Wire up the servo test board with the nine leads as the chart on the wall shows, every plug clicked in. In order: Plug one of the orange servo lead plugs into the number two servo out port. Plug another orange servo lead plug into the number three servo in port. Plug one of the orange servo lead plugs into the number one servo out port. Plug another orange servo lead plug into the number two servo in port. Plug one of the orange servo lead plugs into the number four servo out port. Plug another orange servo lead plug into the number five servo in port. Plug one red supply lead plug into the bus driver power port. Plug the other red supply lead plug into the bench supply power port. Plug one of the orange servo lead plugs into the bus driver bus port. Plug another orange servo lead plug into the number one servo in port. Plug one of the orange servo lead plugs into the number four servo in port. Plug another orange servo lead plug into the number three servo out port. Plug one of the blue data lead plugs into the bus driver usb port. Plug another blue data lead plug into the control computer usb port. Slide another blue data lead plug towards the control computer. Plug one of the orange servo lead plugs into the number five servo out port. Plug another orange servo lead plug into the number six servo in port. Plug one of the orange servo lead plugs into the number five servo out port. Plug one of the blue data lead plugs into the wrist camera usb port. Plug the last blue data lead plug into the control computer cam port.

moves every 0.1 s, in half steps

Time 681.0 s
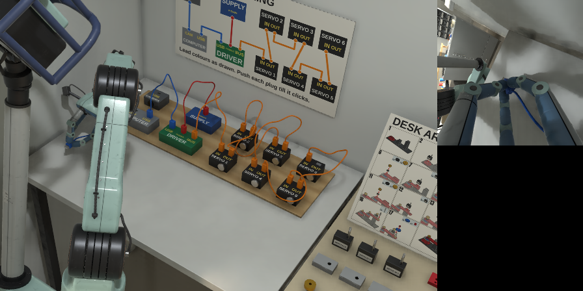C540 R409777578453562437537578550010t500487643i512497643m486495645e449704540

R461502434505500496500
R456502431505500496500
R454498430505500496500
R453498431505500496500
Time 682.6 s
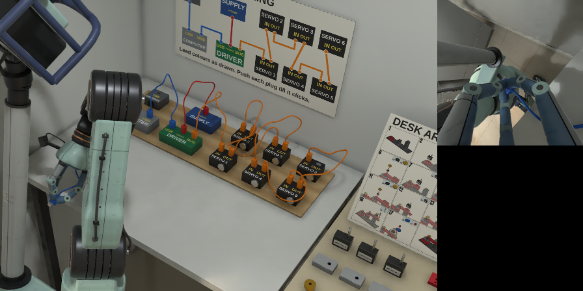C540 R413776522461576449546565561010t500487643i511497643m486495645e456675490

R582496485506498494500
R582494492507498493500
R584494497508498491500
R585494503510500492500
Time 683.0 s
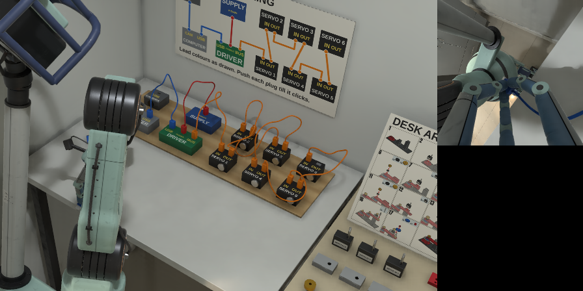C540 R430775520464581454548559565010t500487643i511497643m486495645e456673481

R586494508510500492500
R584494512511498490500
R584496516511498490500
R583496518511498490500
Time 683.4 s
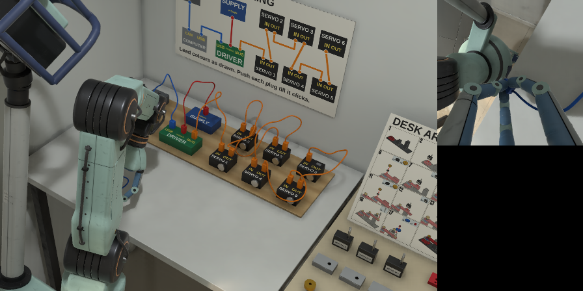C540 R449774522469586460551551569010t500487643i511497643m486495645e454673477

R579496520511498490500
R567496517509500489500
R552496515508500491500
R530498509
